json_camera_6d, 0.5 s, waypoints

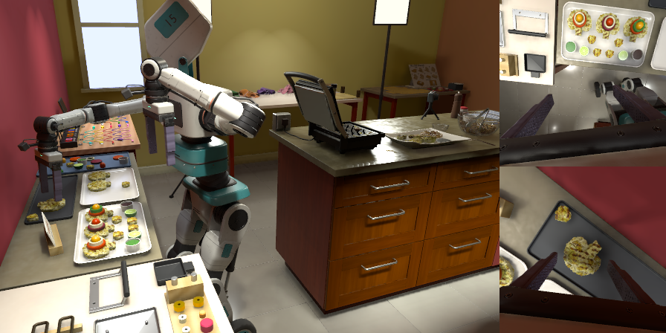R -743 102 1445, -6 96 27, -74 -22 63, 108. L -270 -35 1181, 0 94 34, -57 -28 77, 128. Base. Camera 648, 0 -94 -34
{"right": {"position": [-0.743, 0.102, 1.445], "rotation": [-0.664, 0.162, -0.730, -0.745, -0.223, 0.629], "gripper": 0.108}, "left": {"position": [-0.270, -0.035, 1.181], "rotation": [-0.821, 0.193, -0.537, -0.571, -0.280, 0.772], "gripper": 0.128}, "base": [0.000, 0.000, 0.000]}

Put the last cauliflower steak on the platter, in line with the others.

{"right": {"position": [-0.743, 0.130, 1.454], "rotation": [-0.660, 0.153, -0.735, -0.747, -0.231, 0.623], "gripper": 0.108}, "left": {"position": [-0.270, -0.035, 1.181], "rotation": [-0.821, 0.194, -0.537, -0.571, -0.281, 0.771], "gripper": 0.128}, "base": [0.000, 0.000, 0.000]}
